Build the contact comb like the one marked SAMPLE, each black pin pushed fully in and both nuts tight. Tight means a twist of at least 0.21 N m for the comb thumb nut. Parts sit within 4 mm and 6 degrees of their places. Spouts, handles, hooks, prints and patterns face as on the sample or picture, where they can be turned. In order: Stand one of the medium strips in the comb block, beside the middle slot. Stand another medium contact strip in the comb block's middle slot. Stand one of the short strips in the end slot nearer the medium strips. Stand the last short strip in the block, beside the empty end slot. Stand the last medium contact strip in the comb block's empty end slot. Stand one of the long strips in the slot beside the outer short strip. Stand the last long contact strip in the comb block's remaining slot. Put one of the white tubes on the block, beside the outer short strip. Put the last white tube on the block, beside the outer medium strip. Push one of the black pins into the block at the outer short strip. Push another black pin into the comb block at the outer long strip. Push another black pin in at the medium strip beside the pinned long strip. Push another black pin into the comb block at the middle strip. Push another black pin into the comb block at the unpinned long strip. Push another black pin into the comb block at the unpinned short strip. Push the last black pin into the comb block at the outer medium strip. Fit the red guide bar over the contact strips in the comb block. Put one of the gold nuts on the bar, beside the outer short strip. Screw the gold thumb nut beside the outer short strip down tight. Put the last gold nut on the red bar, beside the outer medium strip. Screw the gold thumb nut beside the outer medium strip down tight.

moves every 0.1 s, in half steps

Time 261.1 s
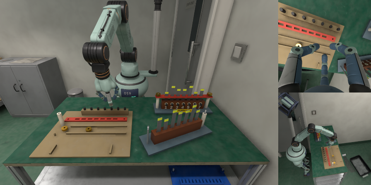C528 R461580387505596527598502478033t500476646i521512646m479512646e469483448

R390510498488486504500
R392512498488484504500
R394512497490484504500
R390516498491486506500
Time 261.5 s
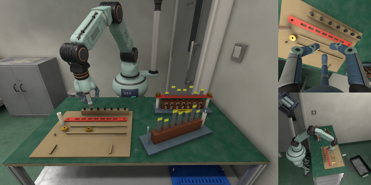C528 R433583386500598519600502491033t500476646i521512646m479512646e460484449

R392516498491488506500
R390516496490488504500
R392514496488488500500
R392512496486490498500
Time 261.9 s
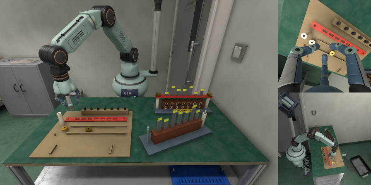C528 R412586385498599512600502499033t500476646i521512646m479512646e449489448

R398510495486492498500
R414518494486494498500
R439530496488496498500
R463526498492498499500
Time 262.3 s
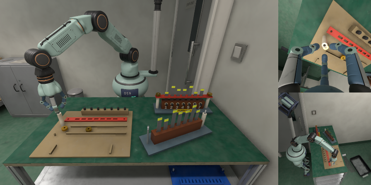C528 R393591384500600501600500504033t500475646i521512646m479512646e439494449

R488512500
hold
R502500500
hold
